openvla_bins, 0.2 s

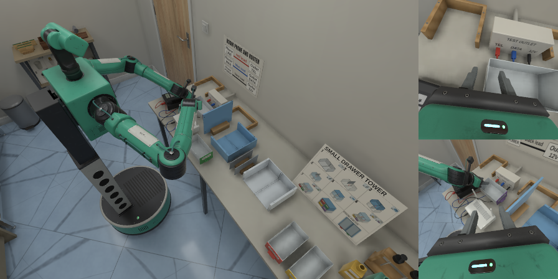R -92 -205 1306, 3 -19 98, 100 1 -3, 50. L -100 -316 1699, 60 13 79, 56 64 -53, 50. Base. Camera 1190, -2 -63 -77

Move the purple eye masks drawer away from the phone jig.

128 128 128 128 128 128 115 123 115 108 128 128 128 115 128 128 128
